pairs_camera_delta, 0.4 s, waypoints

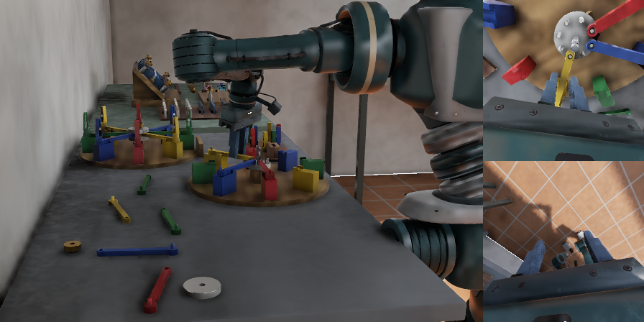R 619 -184 1763, 0 97 25, 94 9 -33, 69. L -10 -25 1535, -9 91 40, -60 27 -75, 21. Base. Camera 427, 0 -97 -24

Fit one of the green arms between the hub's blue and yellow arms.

L: position x=-38 y=-29 z=-15 rotation rx=-2.4 ry=+8.9 rz=+2.8 grip=+5 | base forward=+0 left=+0 turn_left=+0.0
